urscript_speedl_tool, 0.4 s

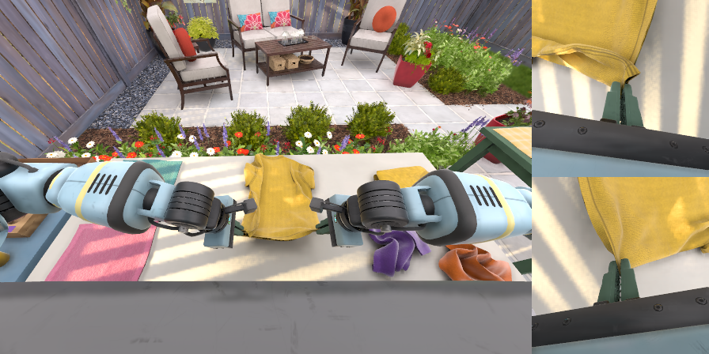R 152 480 198, -25 95 18, 0 -19 98, 4. L -75 481 194, 28 94 17, -1 18 -98, 4. Base. Head 0 52. Camera 1363, 0 78 62, 100 0 0

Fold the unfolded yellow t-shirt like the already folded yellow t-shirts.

speedl(in_tool([-0.020, -0.145, 0.074, 0.21, 0.00, 0.05]), a=5) # right
rq_move(244) # right
speedl(in_tool([-0.020, 0.144, 0.071, -0.19, 0.00, -0.06]), a=5) # left
rq_move(245) # left
set_base([0.000, 0.000, 0.000])
set_head([0.00, 0.00])
